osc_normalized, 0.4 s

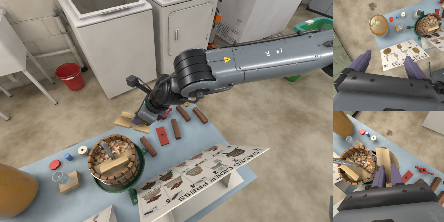R 534 -89 271, 41 40 -82, 70 -71 0, 19. L 434 442 563, 18 -11 -98, -48 -88 1, 94. Base. Head -29 53. Camera 225 -36 706, 53 -29 -80, -48 -88 0

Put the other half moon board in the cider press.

[-0.011, 0.408, 0.022, -0.009, -0.002, 0.747, 0.98, 0.000, 0.000, 0.000, 0.000, 0.000, 0.000, -1.00, 0.000, 0.000, 0.000, 0.000, 0.000]
